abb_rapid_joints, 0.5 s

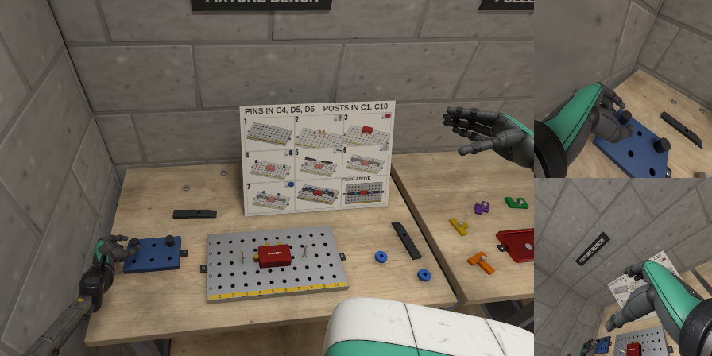R joints 64 59 -19 103 -79 54 -111, 522 -196 505, 12 98 -17, 99 -12 4, 96, tips 15 -12 123, 21 106 124, 4 106 125, -13 107 122, -28 104 102. L joints 89 98 -115 98 -12 -11 172, 496 549 68, 71 -41 -58, -50 -86 0, 23, tips 15 -21 124, 15 -72 126, 7 -44 74, -10 -40 66, -21 -38 59. Torso joints 301. Base. Camera -17 164 888, 70 1 -71, 5 -100 4
T_ROB_R: MoveAbsJ [63.7,59.4,-19.0,102.6,-78.8,53.9,-111.1], vmax, fine, tool0;
T_ROB_R: g_MoveTo 96.0;
T_ROB_R: Set_thumb [14.9,-12.1,123.1];
T_ROB_R: Set_index [21.1,105.7,124.2];
T_ROB_R: Set_middle [4.0,106.3,125.3];
T_ROB_R: Set_ring [-12.5,106.7,121.6];
T_ROB_R: Set_little [-28.1,104.4,102.2];
T_ROB_L: MoveAbsJ [89.0,98.2,-114.9,97.6,-12.4,-11.3,171.9], vmax, fine, tool0;
T_ROB_L: g_MoveTo 22.7;
T_ROB_L: Set_thumb [15.2,-20.5,124.1];
T_ROB_L: Set_index [15.0,-72.5,125.6];
T_ROB_L: Set_middle [6.5,-43.9,74.0];
T_ROB_L: Set_ring [-9.7,-39.8,66.4];
T_ROB_L: Set_little [-21.3,-38.4,59.5];
Set_torso [301.5];
Set_base [0.0,0.0,0.0];

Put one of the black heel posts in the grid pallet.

T_ROB_R: MoveAbsJ [63.6,59.5,-18.9,102.7,-78.8,53.9,-111.1], vmax, fine, tool0;
T_ROB_R: Set_thumb [14.9,-12.0,123.1];
T_ROB_L: MoveAbsJ [121.3,95.7,-147.3,92.7,-14.9,-10.8,173.1], vmax, fine, tool0;
T_ROB_L: g_MoveTo 23.1;
T_ROB_L: Set_thumb [14.7,-19.5,124.5];
T_ROB_L: Set_index [15.2,-73.2,125.6];
T_ROB_L: Set_middle [6.5,-43.6,73.5];
T_ROB_L: Set_ring [-10.6,-39.9,66.0];
T_ROB_L: Set_little [-21.3,-39.4,59.5];
